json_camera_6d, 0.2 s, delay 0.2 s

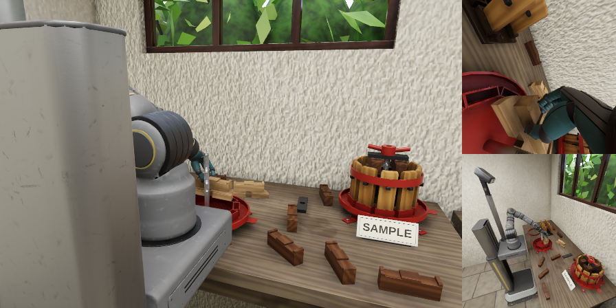R -69 84 969, 39 92 7, 36 -22 91, 22, tips 14 21 104, 20 55 105, 6 55 105. Base. Camera 444, 0 -97 -26
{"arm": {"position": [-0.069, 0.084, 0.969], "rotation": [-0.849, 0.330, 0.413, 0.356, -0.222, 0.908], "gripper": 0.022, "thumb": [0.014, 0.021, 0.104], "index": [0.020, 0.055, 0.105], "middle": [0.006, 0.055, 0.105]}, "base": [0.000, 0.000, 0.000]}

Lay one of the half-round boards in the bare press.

{"arm": {"position": [-0.073, 0.092, 0.964], "rotation": [-0.851, 0.329, 0.408, 0.344, -0.237, 0.909], "gripper": 0.007, "thumb": [0.017, 0.051, 0.092], "index": [0.018, 0.040, 0.100], "middle": [0.005, 0.040, 0.098]}, "base": [0.000, 0.000, 0.000]}
